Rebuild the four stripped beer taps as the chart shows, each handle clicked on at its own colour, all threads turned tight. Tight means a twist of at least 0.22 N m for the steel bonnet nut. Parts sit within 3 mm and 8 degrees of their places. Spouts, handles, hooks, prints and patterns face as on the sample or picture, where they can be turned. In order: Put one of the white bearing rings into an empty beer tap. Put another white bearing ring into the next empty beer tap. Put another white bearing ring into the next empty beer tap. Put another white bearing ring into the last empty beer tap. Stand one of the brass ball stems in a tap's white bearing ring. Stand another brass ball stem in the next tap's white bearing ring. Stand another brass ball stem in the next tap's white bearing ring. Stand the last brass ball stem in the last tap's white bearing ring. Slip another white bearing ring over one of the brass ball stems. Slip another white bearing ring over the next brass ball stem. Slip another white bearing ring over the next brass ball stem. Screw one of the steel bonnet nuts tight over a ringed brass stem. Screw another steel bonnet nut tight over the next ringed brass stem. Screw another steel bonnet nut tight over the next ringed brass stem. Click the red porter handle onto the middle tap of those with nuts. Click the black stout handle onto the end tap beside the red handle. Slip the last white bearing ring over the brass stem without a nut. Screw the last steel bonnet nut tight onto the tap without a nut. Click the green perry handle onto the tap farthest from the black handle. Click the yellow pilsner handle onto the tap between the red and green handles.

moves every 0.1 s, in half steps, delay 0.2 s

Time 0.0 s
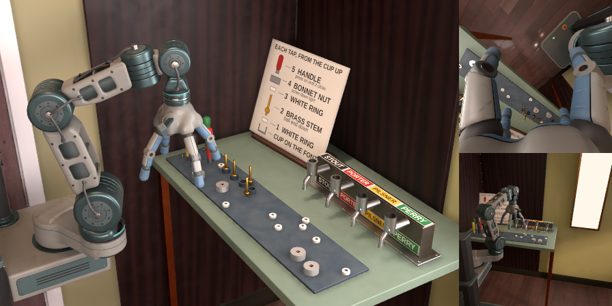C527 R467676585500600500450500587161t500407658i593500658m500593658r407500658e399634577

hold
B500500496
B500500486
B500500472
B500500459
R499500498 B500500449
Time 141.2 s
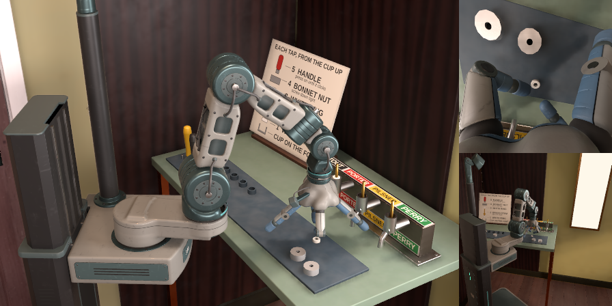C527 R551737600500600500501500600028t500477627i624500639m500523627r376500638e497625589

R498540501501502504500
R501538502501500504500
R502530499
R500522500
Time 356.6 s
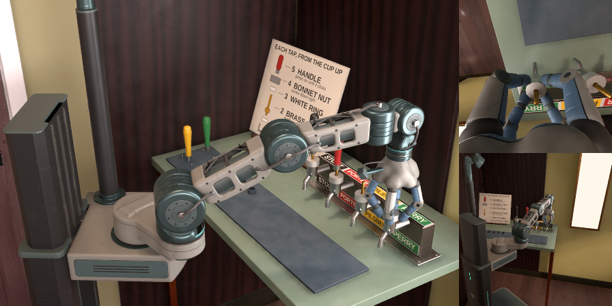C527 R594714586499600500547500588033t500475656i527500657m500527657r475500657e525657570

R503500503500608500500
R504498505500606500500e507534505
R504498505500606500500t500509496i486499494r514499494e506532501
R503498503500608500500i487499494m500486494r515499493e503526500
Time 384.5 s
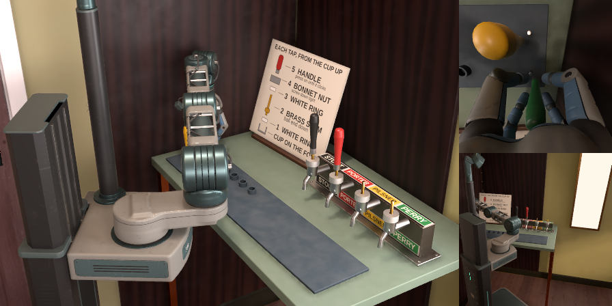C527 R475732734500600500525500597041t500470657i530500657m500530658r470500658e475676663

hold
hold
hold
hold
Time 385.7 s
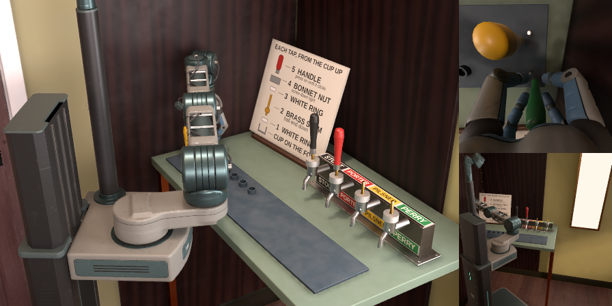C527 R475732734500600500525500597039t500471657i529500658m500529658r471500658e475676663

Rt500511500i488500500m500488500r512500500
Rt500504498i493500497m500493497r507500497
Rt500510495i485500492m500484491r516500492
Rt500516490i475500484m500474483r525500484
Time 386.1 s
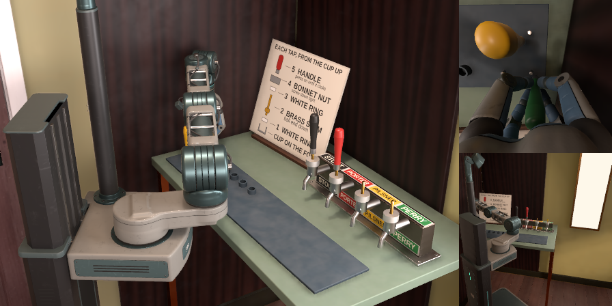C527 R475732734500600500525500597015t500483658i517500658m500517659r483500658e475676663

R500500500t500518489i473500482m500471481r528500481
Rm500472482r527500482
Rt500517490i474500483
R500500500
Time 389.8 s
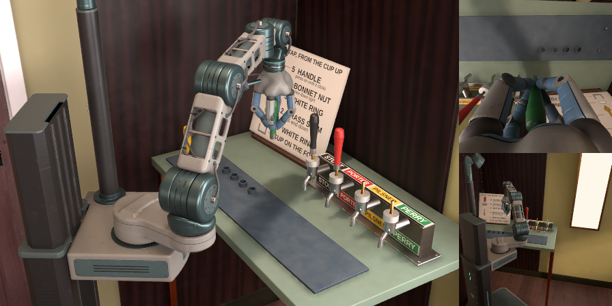C527 R527687661500600500525500597011t500485656i515500656m500515657r485500657e491632600

R562490414
R562490414
R562490414
R563490413
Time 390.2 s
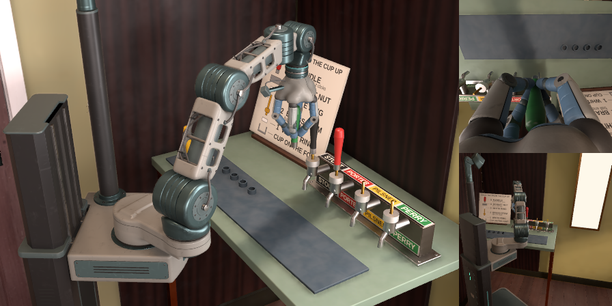C527 R541684642500600500525500597011t500485656i515500656m500515657r485500657e493631589

R563492413e519496469
R565492414e520492474
R565494419e525492480
R567496420e532502482
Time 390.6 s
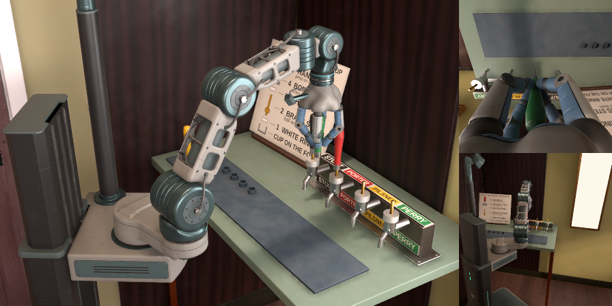C527 R555682623499600500525500597011t500485656i515500656m500515657r485500657e496630583

R570496421
R571498419
R575500424
R579504429
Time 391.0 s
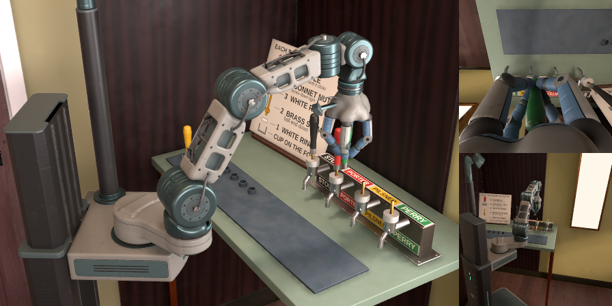C527 R569681605499600500525500597011t500485656i515500656m500515657r485500657e504631579

R580510440
R576518451
R555532473
R531544490
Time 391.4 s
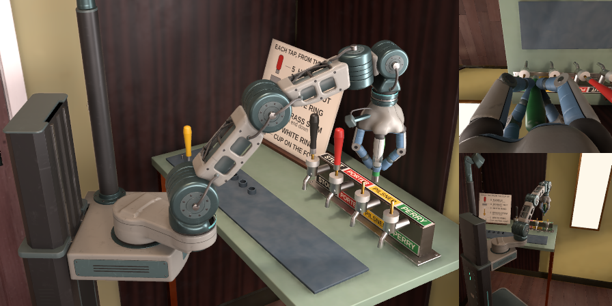C527 R586682589499600500525500597011t500485656i515500656m500515657r485500657e519638578

R512538498
R503526500
R501514502
hold
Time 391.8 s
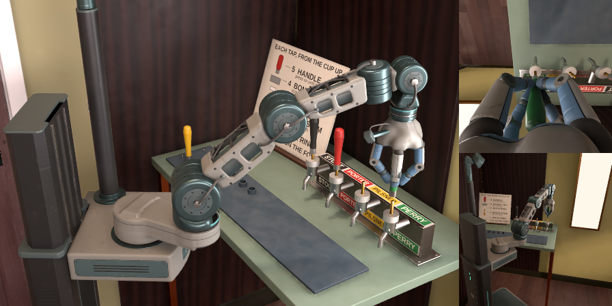C527 R594690585499600500525500597011t500485656i515500656m500515657r485500657e525644577

hold
hold
R500502500
R501504502
R501506502
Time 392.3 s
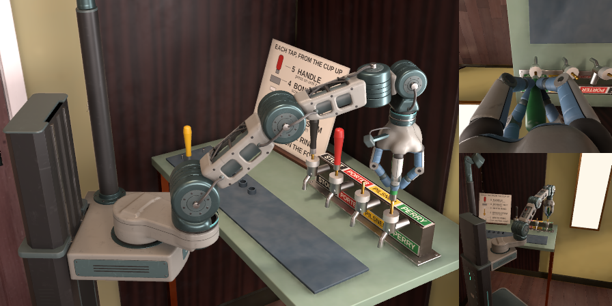C527 R594691586500600500525500597011t500485656i515500656m500515657r485500657e525644577

R500508500
R499510498
R500510500e496506495
R500512503e496506495
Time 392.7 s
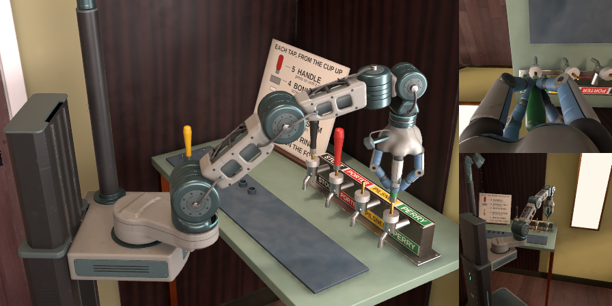C527 R594693586500600500525500597011t500485656i515500656m500515657r485500657e525644577

R500512500e496502495
R500510500e496500498
R500510500e496502498
R500510500
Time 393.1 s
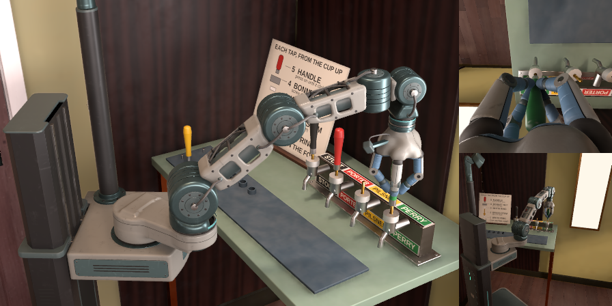C527 R594695586500600500525500597011t500485656i515500656m500515657r485500657e524644576

R499508498
R500510500
R500500500
hold
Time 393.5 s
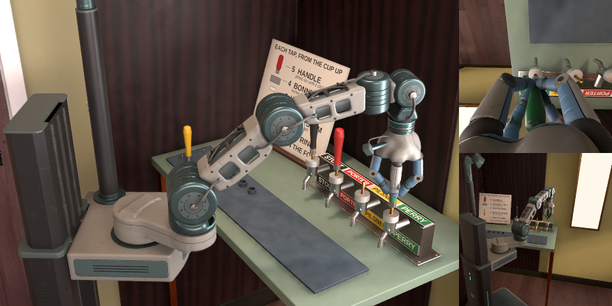C527 R594697586500600500525500597011t500485656i515500656m500515657r485500657e524645576

R500500500500500500500
R500500500
hold
hold
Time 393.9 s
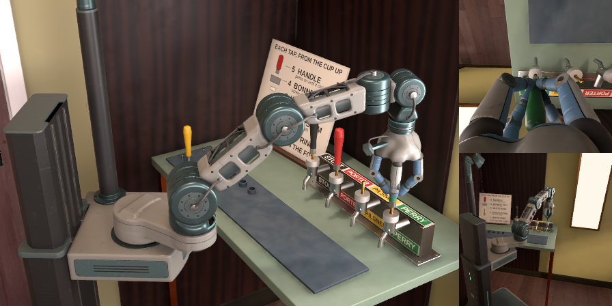C527 R594696586500600500525500597011t500485656i515500656m500515657r485500657e524645576

R500502500t500522486i465500474m500463472r536500472
R500506500t500530479i456500461m500454458r545500458
R500510500t500530478i455500460m500454457r546500457
R500514500t500530478i455500459m500454456
R502518499
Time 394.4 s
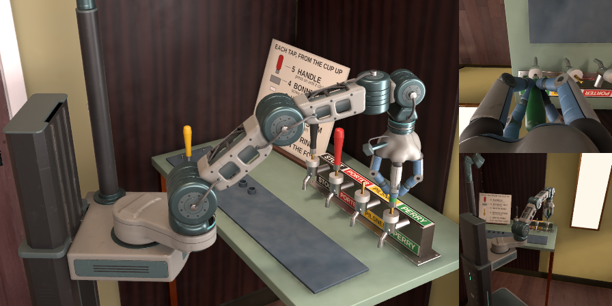C527 R594697586500600500525500597010t500485656i515500656m500514656r486500656e524644576

R502522499
R502526499
R502530499t500531477m500454458r545500458
R502502499
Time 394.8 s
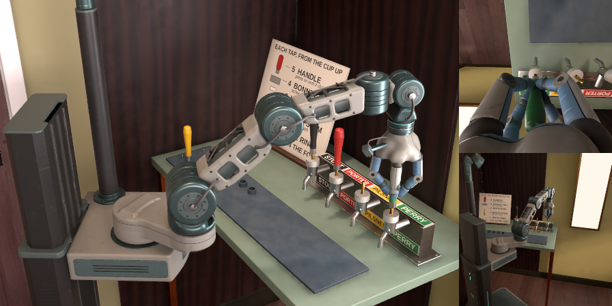C527 R594697586501600500525500597010t500486655i515500656m500514656r486500656e524644576

R502502499500500503500
hold
hold
hold
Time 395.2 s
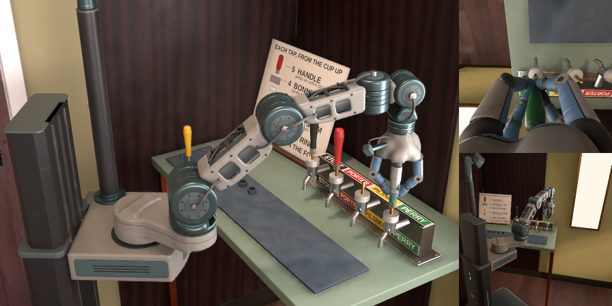C527 R594697586501600500525500597010t500486655i515500656m500514656r486500656e524644576

hold
R500500500
R500498500
hold
R500496500
hold
hold
R500500500
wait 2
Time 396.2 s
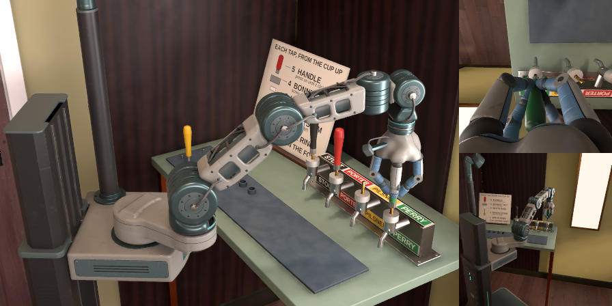C527 R594697586500600500525500597010t500486655i515500656m500514656r486500656e523644576

hold
Rt500520488i469500479m500469478r531500478
R500498500t500504498i494500497m500494497r506500497
R500496500t500498500i502500500m500502500r498500500
Rt500496500i504500500m500504500r496500500
Rt500492500i508500500m500509500r491500500
Rt500487501i513500500m500514500r486500500
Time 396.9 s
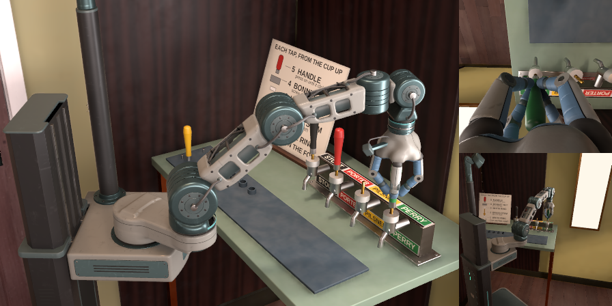C527 R594697586500600500525500597016t500483656i518500657m500517657r483500657e524644576

Rt500490501i511500500m500511500r489500500
Rt500494501i507500501r494500501
Ri502500501
Rm500500501
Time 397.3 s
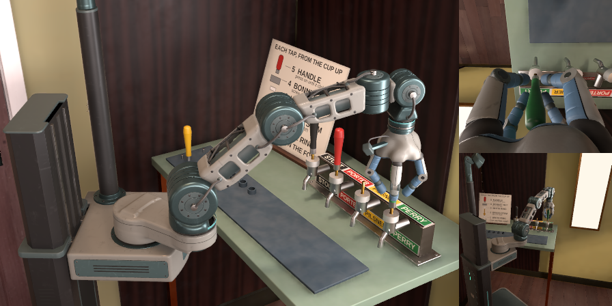C527 R594696586500600500525500597039t500471657i528500657m500529657r472500657e524644576

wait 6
R500486500
R500468500e506492511
R500446500
R500430500
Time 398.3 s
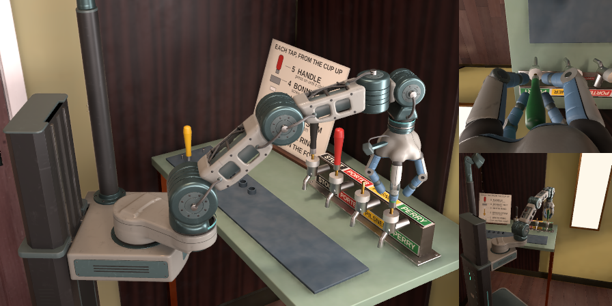C527 R594695586500600500525500597040t500471657i529500658m500529658r471500658e524644576

R499420498499500493500
R496420501500500487500
R486432509498500488500
R478450523
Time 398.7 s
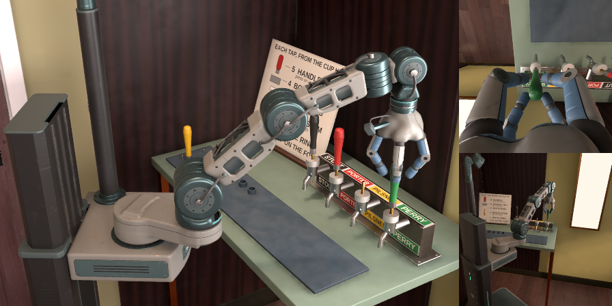C527 R594679586504600500525499597040t500471657i529500658m500529658r471500658e525641580

R460470543500498503500
R441484561500496510500
R427490569502496512500
R424496574500498510500
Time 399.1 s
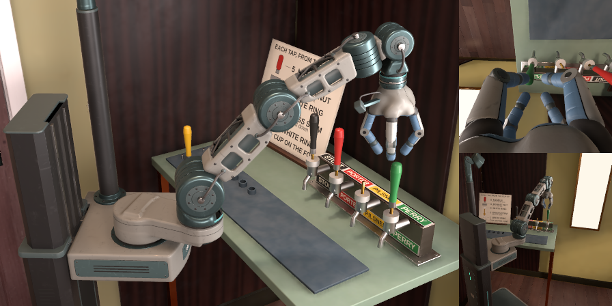C527 R588669593506600500524499597040t500471657i529500658m500529658r471500658e519636583

R424498574501498507500
R424500574500496503500
R424502574501494502500
R422504576
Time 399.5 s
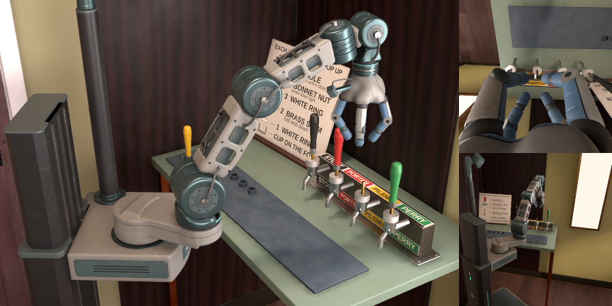C527 R573669607500600500522500597040t500471657i529500658m500529658r471500658e509631585

R424504574501496502500
R425506576500494500500
R424508574
R424508574501496502500
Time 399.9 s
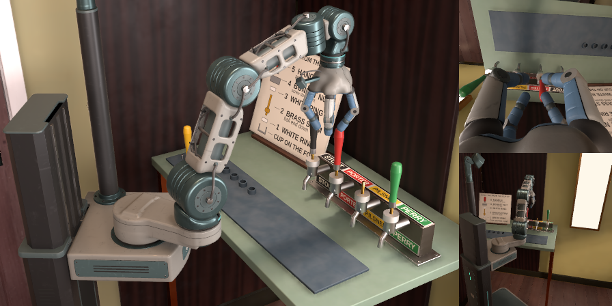C527 R554669625500600500518500598040t500471657i529500658m500529658r471500658e495625587

R425508576501494502500
R425510576
R424510574501496502500
R424510574501494502500
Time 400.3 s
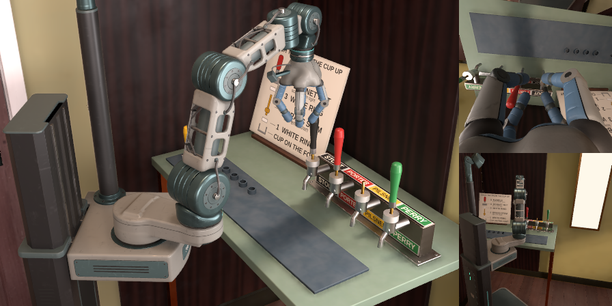C527 R540671639501600500515500599040t500471657i529500658m500529658r471500658e490623589

R424512574
R425514576500496500500
R427514575500494500500
R425516573500494500500
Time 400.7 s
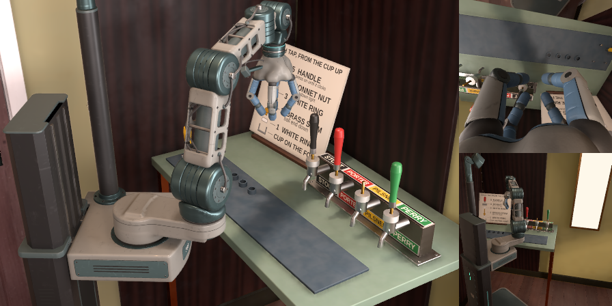C527 R523674655500600500512500599040t500471657i529500658m500529658r471500658e487622594

R424518574500494500500
R424518574
R425520573501496502500e492512553
R425522573501494502500e488512556
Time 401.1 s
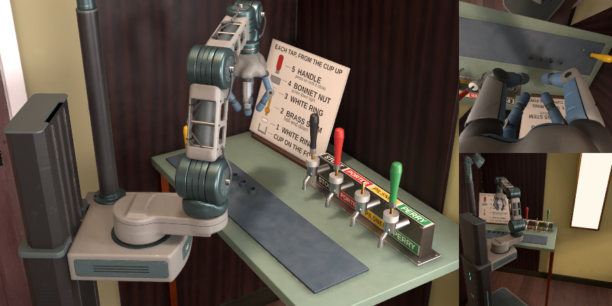C527 R507677672500600500508500600040t500471657i529500658m500529658r471500658e486623604

R427524572e482508561
R425526573502496499500e480508565
R425528573502494499500e479514566
R429530571e479520566
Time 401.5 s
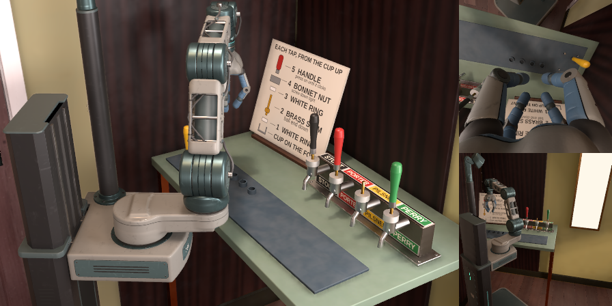C527 R488682690500600500505500600040t500471657i529500658m500529658r471500658e482626620

R430536569500496500500e474520567
R430540567
R435546566501496502500
R444550555503496500500
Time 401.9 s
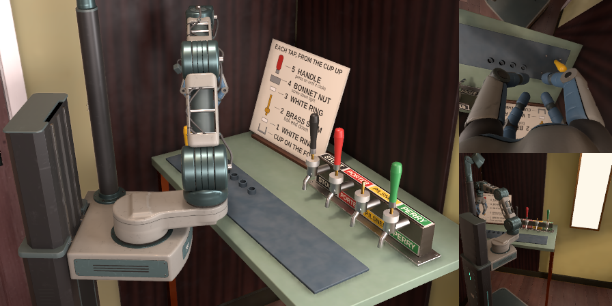C527 R472690705500600499501501600040t500471657i529500658m500529658r471500658e476630636

R460552540
R475550526
R489540512
R497526503
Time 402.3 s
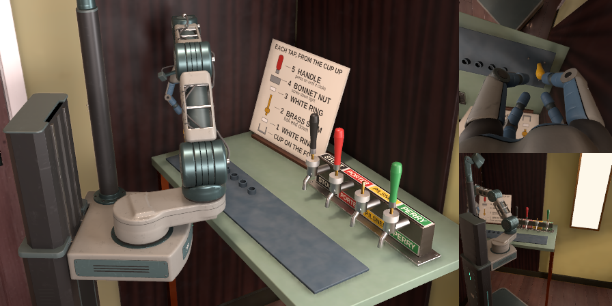C527 R461701716501600500500500600040t500471657i529500658m500529658r471500658e472635645

R499514498
hold
hold
hold
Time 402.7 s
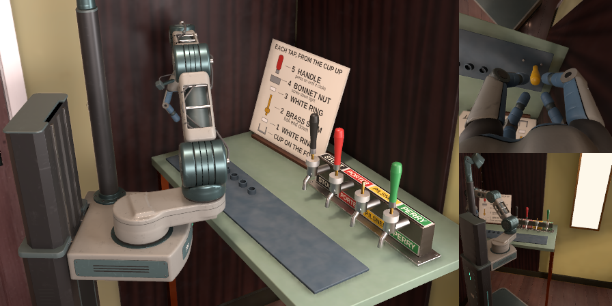C527 R460706717500600500500500600040t500471657i529500658m500529658r471500658e472636646

hold
R502524499
R502550499
R500560500
R500558500
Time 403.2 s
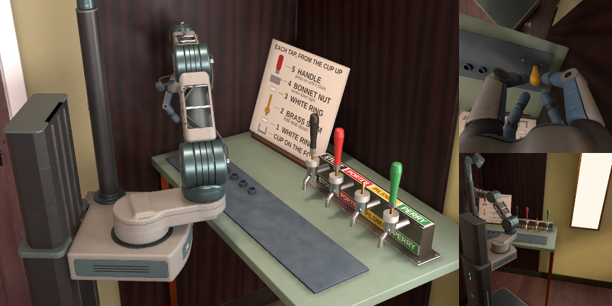C527 R461710717500600500500500600040t500471657i529500658m500529658r471500658e472637646

R500556500
R500552500
R500546500
R500540500
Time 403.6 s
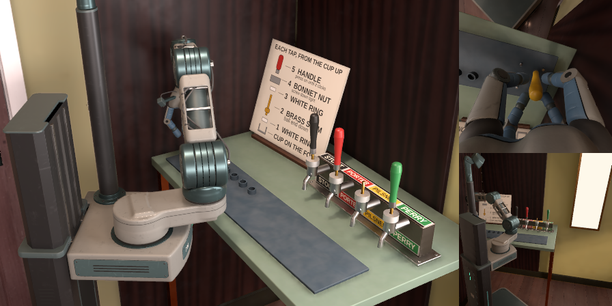C527 R461721717500600500500500600040t500471657i529500658m500529658r471500658e472639647

R500530500
R502524499
R502516499
R500508500
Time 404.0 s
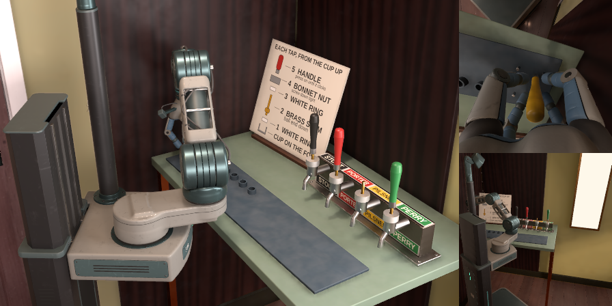C527 R461730717500600500500500600040t500471657i529500658m500529658r471500658e471642649

hold
hold
hold
Rt500511501i488500500m500487500r512500500
